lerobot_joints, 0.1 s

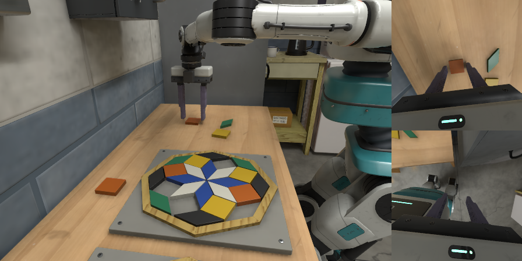R joints -22 128 82 134 -28 95 -98, 180 -180 280, 0 0 -100, 0 -100 0, 60. L joints 94 26 -99 79 -85 84 -29, 534 136 26, 0 0 -100, -99 -15 0, 60. Torso joints 299. Base. Camera 198 865 310, 38 -84 -39, -92 -40 -2
{"right_j1.pos": -21.5, "right_j2.pos": 128.0, "right_j3.pos": 82.1, "right_j4.pos": 133.9, "right_j5.pos": -27.7, "right_j6.pos": 95.1, "right_j7.pos": -98.2, "right_grip.pos": 47, "left_j1.pos": 93.5, "left_j2.pos": 26.0, "left_j3.pos": -98.9, "left_j4.pos": 78.9, "left_j5.pos": -85.4, "left_j6.pos": 83.6, "left_j7.pos": -28.9, "left_grip.pos": 47, "t1.pos": 299.0, "forward.pos": 0.0, "left.pos": 0.0, "turn_left.pos": 0.0}

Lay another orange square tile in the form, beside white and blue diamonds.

{"right_j1.pos": -21.5, "right_j2.pos": 128.0, "right_j3.pos": 82.2, "right_j4.pos": 133.9, "right_j5.pos": -27.7, "right_j6.pos": 95.1, "right_j7.pos": -98.2, "right_grip.pos": 47, "left_j1.pos": 93.5, "left_j2.pos": 26.0, "left_j3.pos": -98.9, "left_j4.pos": 78.9, "left_j5.pos": -85.4, "left_j6.pos": 83.6, "left_j7.pos": -28.9, "left_grip.pos": 47, "t1.pos": 299.0, "forward.pos": 0.0, "left.pos": 0.0, "turn_left.pos": 0.0}
